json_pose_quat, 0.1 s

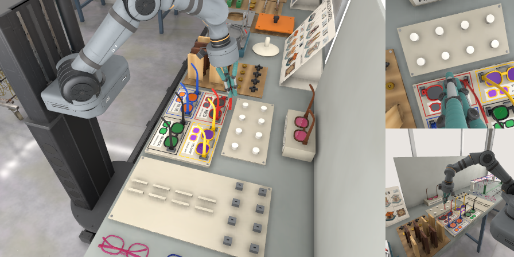R 564 159 118, 28 0 -96, 47 -87 14, 5. Camera 657 -666 768, -20 67 -72, 96 28 0
{"arm": {"position": [0.564, 0.159, 0.118], "rotation": [0.039, 0.957, 0.253, 0.138], "gripper": 0.005}}

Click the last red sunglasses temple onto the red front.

{"arm": {"position": [0.545, 0.208, 0.116], "rotation": [0.037, 0.957, 0.253, 0.138], "gripper": 0.000}}
